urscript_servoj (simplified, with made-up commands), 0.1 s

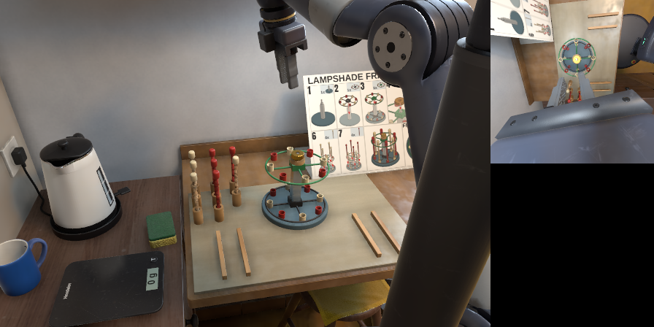R joints -37 37 37 -12 107 93, 502 281 354, 10 -17 -98, -86 -51 0, 26. Torso joints 472. Base. Camera -265 261 623, 84 13 -53, 14 -99 -2
servoj([-0.6495, 0.6432, 0.6385, -0.2108, 1.8748, 1.6285])
rq_move(194)
set_torso([0.472])
set_base([0.000, 0.000, 0.0000])

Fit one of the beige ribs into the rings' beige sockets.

servoj([-0.6804, 0.6413, 0.6440, -0.2387, 1.8420, 1.5038])
